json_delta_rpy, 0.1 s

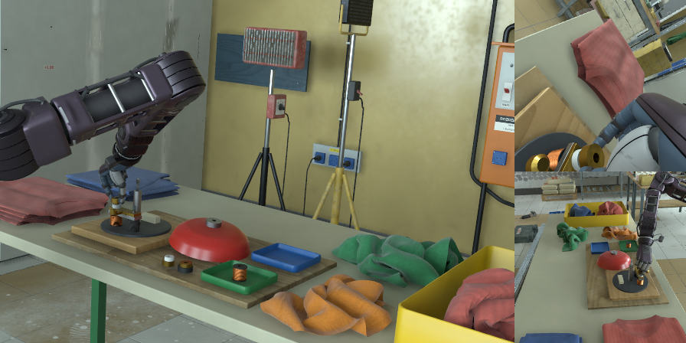R 500 5 104, 26 -3 -97, 12 99 0, 10, tips 13 23 104, 13 54 105, 5 37 53, -9 34 48, -18 34 44. Base. Camera -644 -1062 505, 84 51 -20, 53 -84 7

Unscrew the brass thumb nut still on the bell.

{"arm": {"rotation": {"roll": -0.3, "pitch": 0.1, "yaw": 6.9}, "grip": 0.00, "little": {"little_x": -0.4, "little_y": 1.0, "little_z": -1.0}}}
